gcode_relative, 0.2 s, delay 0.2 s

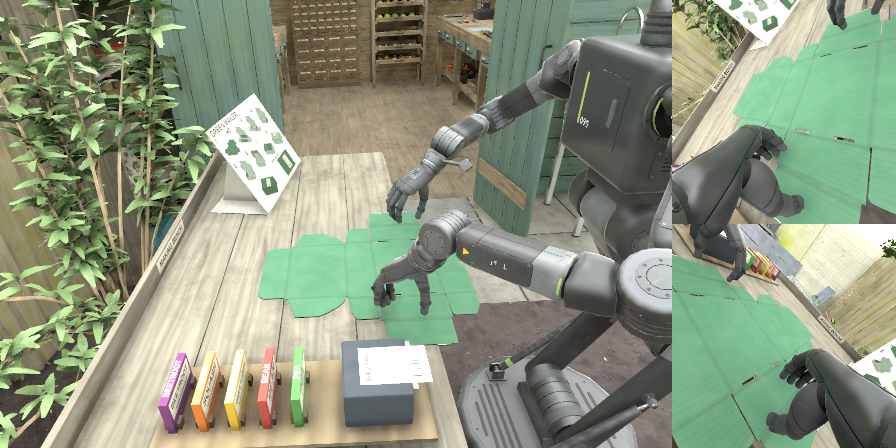R 424 -164 908, 13 7 -99, 88 46 15, 50, tips 15 14 124, 21 79 125, 4 80 125, -12 80 122, -28 82 109. L 477 188 906, -9 8 -99, -75 65 12, 66, tips 15 -6 125, 21 -87 125, 4 -88 126, -12 -88 122, -28 -90 109. Base. Camera 589 888 1519, 3 -86 -51, -100 0 -5

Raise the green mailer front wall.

T1 G91 G1 X-34.1 Y24.0 Z-4.5 A3.3 B-6.0 C-2.2 S50.4
T2 G91 G1 X-5.8 Y-24.4 Z-0.6 A-0.2 B-0.2 C-8.0 S66.5
